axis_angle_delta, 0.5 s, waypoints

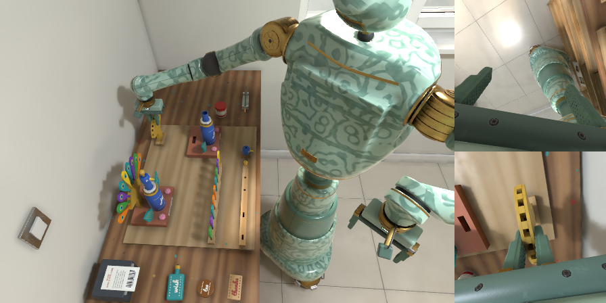R 332 -652 144, 0 0 -100, 66 -75 0, 15. L 291 288 387, 0 0 -100, 0 -100 0, 110. Base. Camera 709 253 1126, -39 -45 -80, -71 70 -5

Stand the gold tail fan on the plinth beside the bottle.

right position: -1.4 1.4 4.0; rotation: -0.84 -0.01 -0.54 0.1; gripper: 0.9
left position: 0.0 0.1 0.0
base: 0.0 0.0 0.0
